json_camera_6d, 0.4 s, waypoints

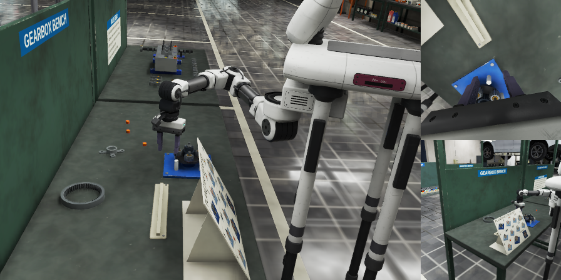R -156 32 1533, -7 91 41, -96 -17 21, 52. Base. Camera 786, 7 -91 -41
{"arm": {"position": [-0.156, 0.032, 1.533], "rotation": [-0.257, 0.377, -0.890, -0.964, -0.168, 0.207], "gripper": 0.052}, "base": [0.000, 0.000, 0.000]}

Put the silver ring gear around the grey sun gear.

{"arm": {"position": [-0.245, 0.050, 1.478], "rotation": [-0.398, 0.351, -0.848, -0.914, -0.226, 0.336], "gripper": 0.078}, "base": [0.000, 0.000, 0.000]}
